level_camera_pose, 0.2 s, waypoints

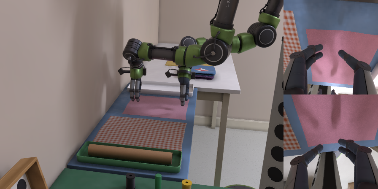R 191 526 1369, 1 100 4, 21 -4 98, 39, tips 0 -29 146, 12 28 146, -12 28 146. L -17 527 1413, 0 100 -4, 21 4 98, 40, tips 0 29 146, 12 -28 147, -12 -28 147. Base. Camera 1365, 0 34 94, 100 -1 0
R548631592501600504521496598039t500500500i500500500m500500500 L496632603500600496521504598040t500500500i500500500m500500500 B500500500

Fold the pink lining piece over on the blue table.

R545641592501600504521496598040i500501501m500501501 L491641603499600496520504598040t500499500i500499500m500499500
